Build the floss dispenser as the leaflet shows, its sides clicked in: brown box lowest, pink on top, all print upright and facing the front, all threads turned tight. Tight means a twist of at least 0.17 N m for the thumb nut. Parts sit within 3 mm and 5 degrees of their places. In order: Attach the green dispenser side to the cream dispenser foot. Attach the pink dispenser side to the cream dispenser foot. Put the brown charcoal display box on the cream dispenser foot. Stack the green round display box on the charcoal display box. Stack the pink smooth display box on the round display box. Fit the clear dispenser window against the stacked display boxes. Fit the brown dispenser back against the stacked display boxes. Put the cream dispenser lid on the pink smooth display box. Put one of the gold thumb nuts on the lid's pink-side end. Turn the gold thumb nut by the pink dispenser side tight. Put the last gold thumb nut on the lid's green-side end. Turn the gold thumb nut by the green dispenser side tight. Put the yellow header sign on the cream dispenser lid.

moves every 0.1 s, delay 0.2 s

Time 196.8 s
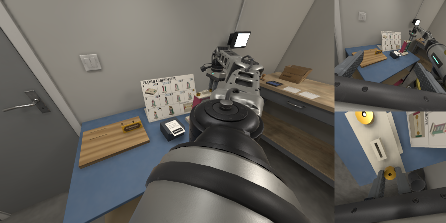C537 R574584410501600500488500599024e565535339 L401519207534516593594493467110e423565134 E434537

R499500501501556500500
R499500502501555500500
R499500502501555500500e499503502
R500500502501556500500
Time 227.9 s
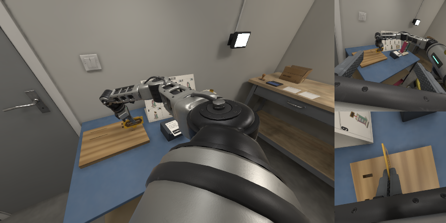C537 R455618380538591519545500411003e502548348 L401519207534516593594493467110e422566134 E434537

R541476522
R541476521
R541475519
R542475518
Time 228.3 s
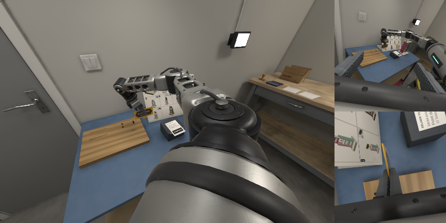C537 R470608388537591519545500411003e515544351 L401519207534516593594493467110e422566134 E434537

R543476517
R543476515
R543475514
R544475513
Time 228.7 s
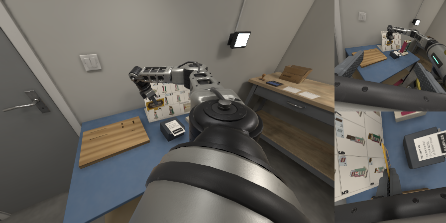C537 R491596397537591519545500411003e535539351 L401519207534516593594493466110e422566134 E434537

R544475512
R545475510
R545475509
R545476508
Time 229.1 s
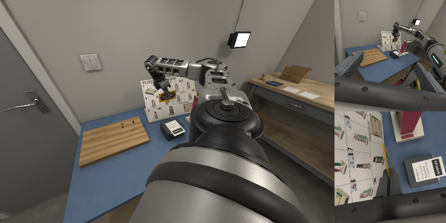C537 R510585402537591519545500411003e548536347 L401519207534516593594493466110e422566134 E434537

R545476507
R546476505e522503489 Le500500500
R546477503e520505489
R547479502
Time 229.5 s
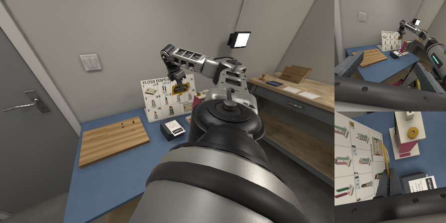C537 R527576405537591519545500411003e557536344 L401519207534516593594493467110e422566134 E434537

R548480501
R548483499
R546489498e520493484 Le500500500
R535500497500501500500e518490485
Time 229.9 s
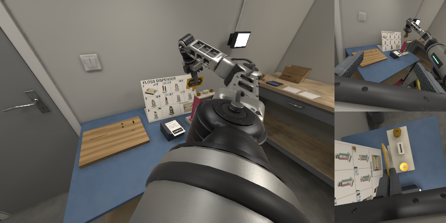C537 R550565406537591519545500411003e568537337 L401519207534516593594493467110e422566134 E434537

R522508497500502500500e513494488
R509508499
R502503500
hold
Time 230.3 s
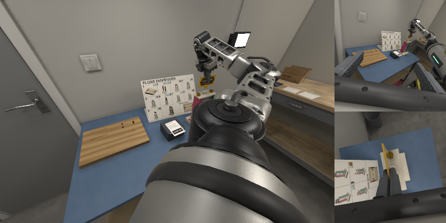C537 R564566405538591519544500410003e573535332 L401519207534516593594493467110e422566134 E434537

hold
R499501501
R499502501
R499503501
R499503500
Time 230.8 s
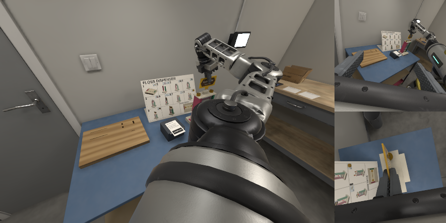C537 R564566405538591519544500410003e573535332 L401519207534516593594493467110e422566134 E434537

R500502500
hold
hold
hold
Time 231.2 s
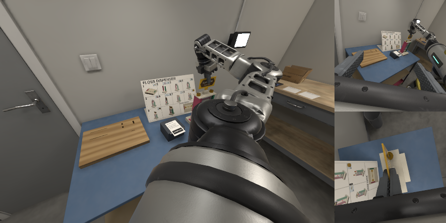C537 R564567405538591519544500410003e573535332 L401519207534516593594493467110e422566134 E434537

R500501500
R500503500
R500504500
R500504500
R500504500
R500504500
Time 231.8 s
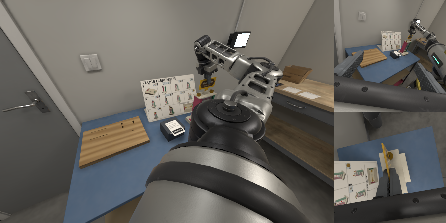C537 R564569405538591518544500410003e574535332 L401519207534516593594493467110e422566134 E434537

R501504500
R501504500
hold
hold
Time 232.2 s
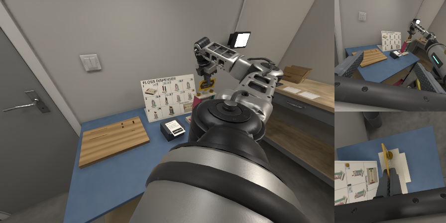C537 R564570405537591518544500410003e574535331 L401519207534516593594493467110e422566134 E434537

R500500500
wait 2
R500502500
R500505500
R500506500
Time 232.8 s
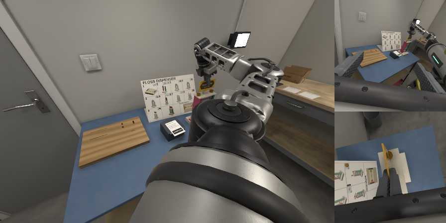C537 R564571405537591518544500410003e574535331 L401519207534516593594493467110e422566134 E434537

R500505500501500499528
R500503500
hold
hold
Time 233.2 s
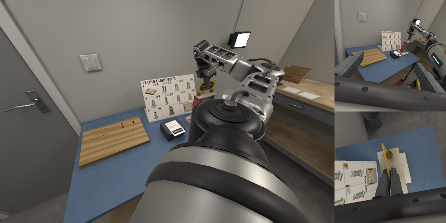C537 R564573405538590519544501410030e575535331 L401519207534516593594493467110e422566134 E434537

hold
hold
hold
hold
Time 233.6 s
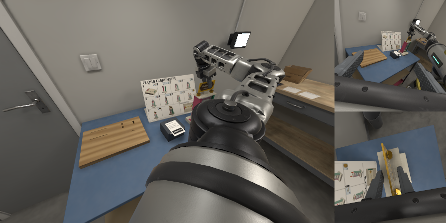C537 R564573405538590519544501410031e575535331 L401519207534516593594493467110e422566134 E434537

hold
hold
R500490500
R500480499500500500516
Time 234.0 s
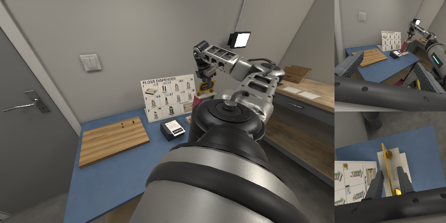C537 R564573405538590519544501410031e575535331 L401519207534516593594493467110e422566134 E434537

R499471495
R497466488500500500534e502486497
R492469474e511477486
R488477459500500500514e517474478
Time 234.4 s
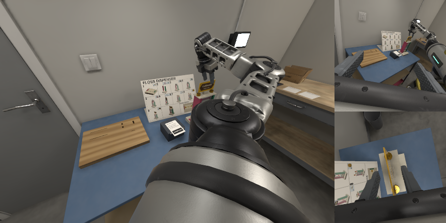C537 R563564404538590519544501410061e574534331 L401519207534516593594493467110e422566134 E434537

R486484451e519474472
R485490449500500500503e517471469
R484495448e514469467
R484498449e510470468
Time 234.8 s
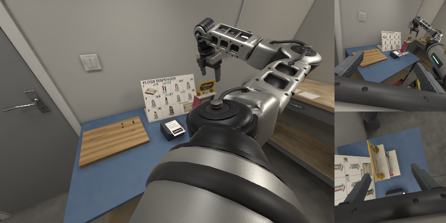C537 R557554383539590520544501410090e582520319 L401519207534516593594493467110e422566134 E434537

R488500459e507481476
R492501471
R496502485
hold
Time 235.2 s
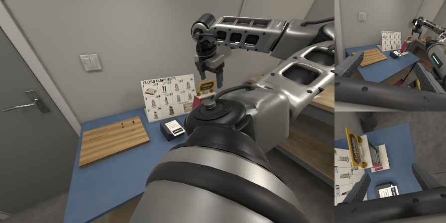C537 R552553367539590520544501410090e585512310 L401519207534516593594493467110e422566134 E434537

hold
hold
hold
hold
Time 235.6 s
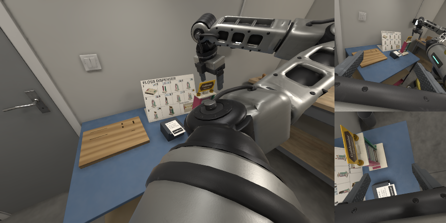C537 R552553364538590520544501410090e586512308 L401519207534516593594493467110e422566134 E434537

hold
hold
hold
hold
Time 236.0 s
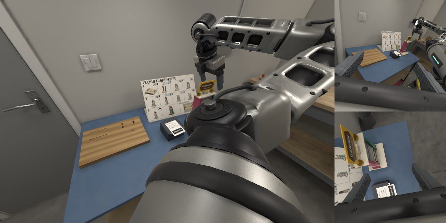C537 R552553364538590520544501410090e586512308 L401519207534516593594493467110e422566134 E434537

hold
hold
hold
hold
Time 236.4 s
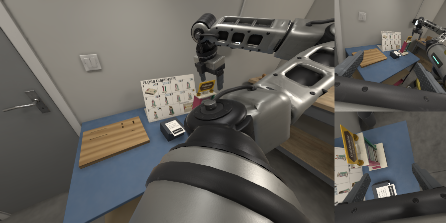C537 R552553364538590520544501410090e586512308 L401519207534516593594493467110e422566134 E434537

done
